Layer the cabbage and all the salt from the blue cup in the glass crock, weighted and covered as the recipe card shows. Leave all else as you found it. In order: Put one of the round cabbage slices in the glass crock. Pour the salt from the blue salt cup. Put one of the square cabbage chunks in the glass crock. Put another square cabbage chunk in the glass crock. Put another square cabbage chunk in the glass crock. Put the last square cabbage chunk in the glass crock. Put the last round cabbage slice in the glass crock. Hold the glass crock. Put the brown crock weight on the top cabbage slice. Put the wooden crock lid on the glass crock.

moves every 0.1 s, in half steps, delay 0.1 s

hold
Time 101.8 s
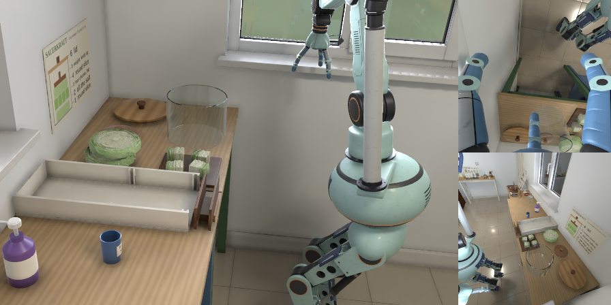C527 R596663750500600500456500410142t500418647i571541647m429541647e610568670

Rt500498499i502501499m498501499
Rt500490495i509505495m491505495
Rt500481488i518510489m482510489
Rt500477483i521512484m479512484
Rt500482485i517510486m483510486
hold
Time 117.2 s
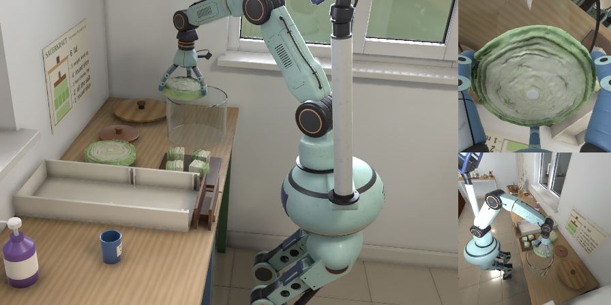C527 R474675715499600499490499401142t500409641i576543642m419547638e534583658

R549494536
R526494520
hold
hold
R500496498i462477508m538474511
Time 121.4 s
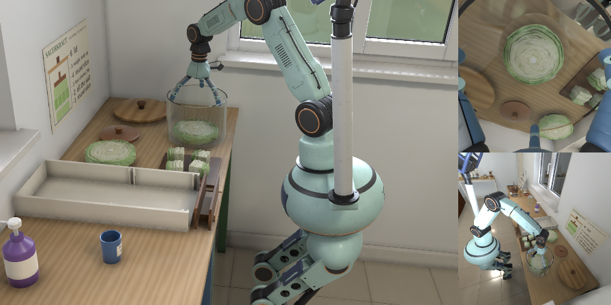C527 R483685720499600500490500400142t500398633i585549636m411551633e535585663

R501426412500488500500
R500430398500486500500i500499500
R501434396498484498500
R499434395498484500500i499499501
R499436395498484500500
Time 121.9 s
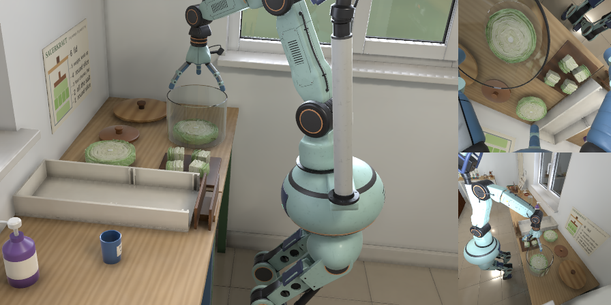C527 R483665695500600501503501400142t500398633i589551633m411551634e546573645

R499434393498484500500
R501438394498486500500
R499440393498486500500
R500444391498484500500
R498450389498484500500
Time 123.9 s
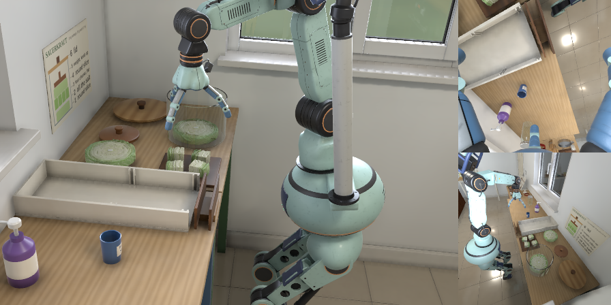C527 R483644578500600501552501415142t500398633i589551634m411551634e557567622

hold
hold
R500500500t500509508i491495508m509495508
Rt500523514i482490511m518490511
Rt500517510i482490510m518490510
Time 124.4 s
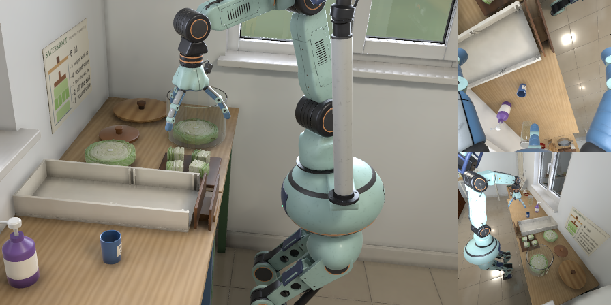C527 R483644578500600500552500415142t500402637i585549637m415549637e557567622

Rt500508505i481489509m519489509
Rt500502501i481489507m519489507
Ri481489505m519489505
Ri482490503m518490503
Rt500506501i486492501m514492501
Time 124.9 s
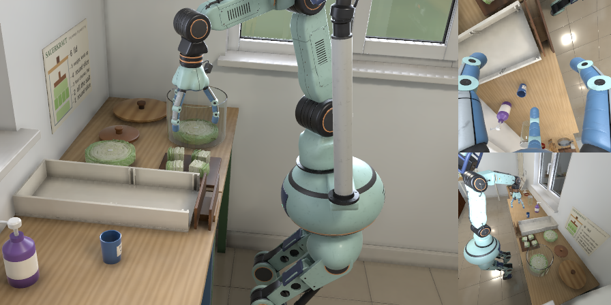C527 R483644578500600500552500415121t500417645i553530650m447531650e557567622

Rt500506501i489494499m511494499
Ri492495499m509495499
Ri493496498m507496498
Ri493496498m507496498
R499500496498498502500i494497498m505497498
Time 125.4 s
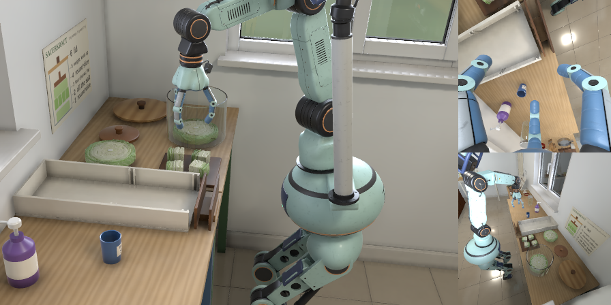C527 R483644578500600500552500415097t500423647i540523649m460523649e557567622

R491506477491498502500t500499500
R482514453487496505500t500498500
R473520428480494508500t500497500
R467524409474494508500t500498500
R464524398469494511500
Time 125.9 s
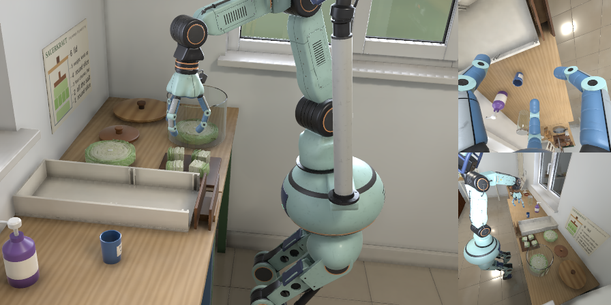C527 R477648563495599485556490418092t500420646i536521647m464521647e552569619

R462522393466496513500
R461520389466498515500
R459516388466500515500
R457514388464502516500
R457514388465506517500
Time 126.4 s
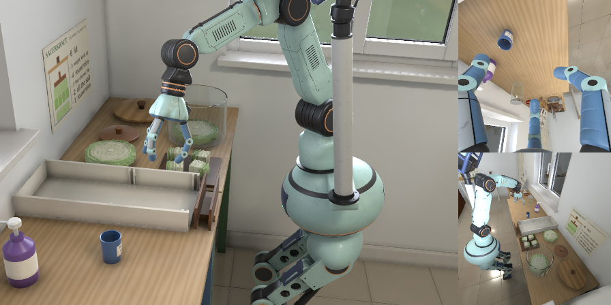C527 R466653531483588456560474424092t500420646i536521647m464521647e543574610

R455514391465510519500
R451514391465512521500
R446516396465518521500
R445518399467522521500
R450522423475524521500
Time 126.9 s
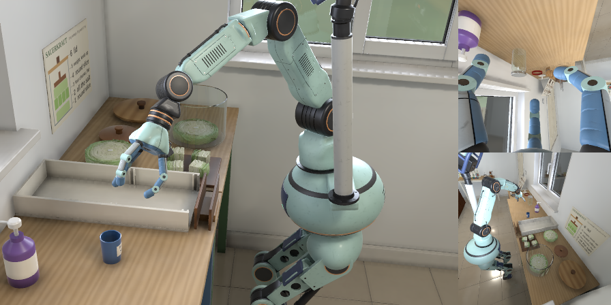C527 R451658502462567436555461426092t500420646i536521647m464521647e534582597

R459522446482526518500
R463522455482524516500
R463526457484526517500
R458542468488536518500
R458556478494546519500
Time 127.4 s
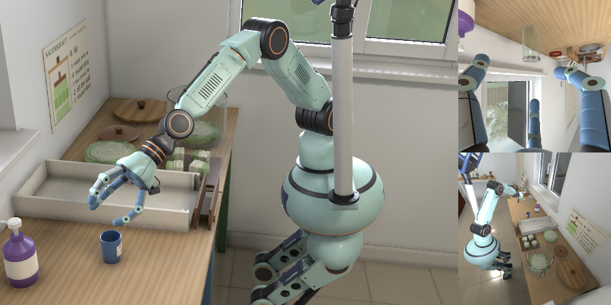C527 R440664490440551439544458421092t500420646i536521647m464521647e530590588

R467572499500552518500
R480586518506556518500
R498592536513556515500
R515592551520556511500
R533590563527554508500
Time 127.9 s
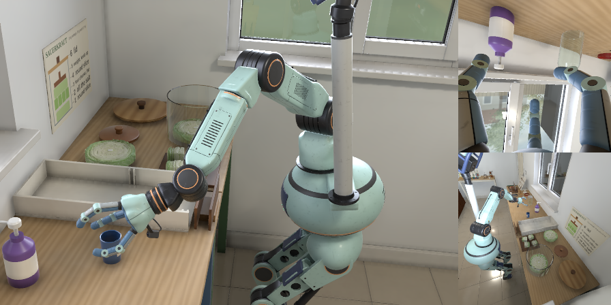C527 R434685496412542479507468406092t500420646i535521647m464521647e528605571

R544584567529550507500
R553574565530546505500
R558564560530540503500
R551546548527530500500
R541532536521524499500
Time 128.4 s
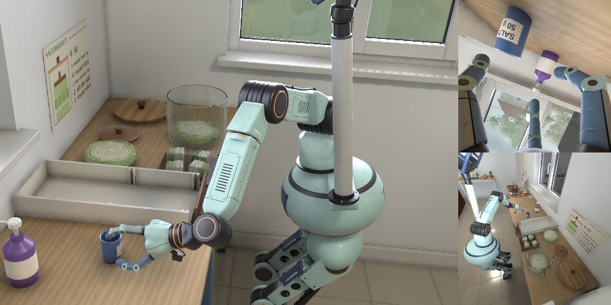C527 R447705514411537526470493405092t500420646i535521647m464521647e531621557

R524516522
R508506508504506501500
hold
hold
R484510507t500498500
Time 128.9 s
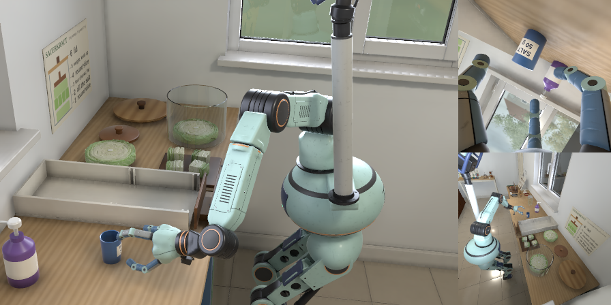C527 R452708518414535536461500408092t500420646i535521647m464521647e532626554

R468522515
R456526521
R456524521
R461522520
R465518517
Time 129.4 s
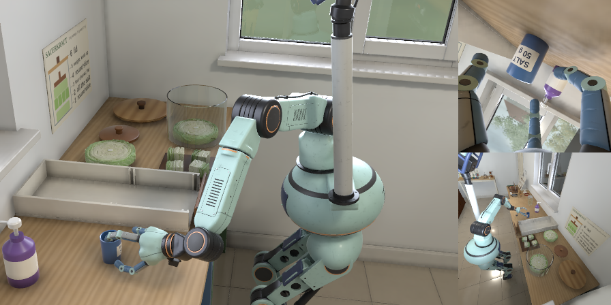C527 R441714523414535536461500408094t500418646i535521647m464521647e526632556

R468516515
R473512510
R484506507
hold
hold
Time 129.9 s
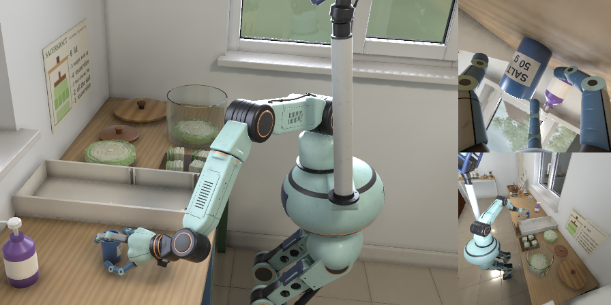C527 R436717526414535536461500408094t500418646i535521647m464521647e523634557

hold
Rt500505500i492495500m508495500
R498500500t500511503i495497502m505497502
Rt500512503i495497502m505497502
R500500500t500512502i495497501m505497501
Rt500509500i493496500m507496500
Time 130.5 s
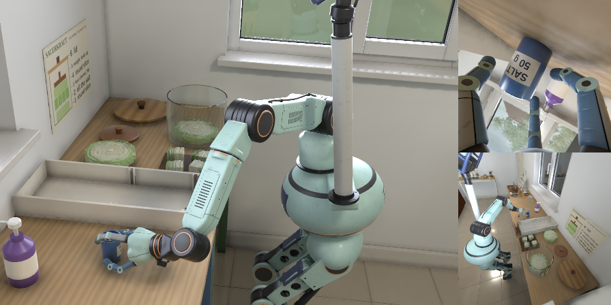C527 R435717526414535536461500408078t500429649i530518649m469518649e523634558

Rt500508500i493496500m507496500
Rt500508500i493496500m507496500
Rt500508499i492495499m507496499
Rt500507499i492495498m508495499
Rt500507498i492495498m508495498
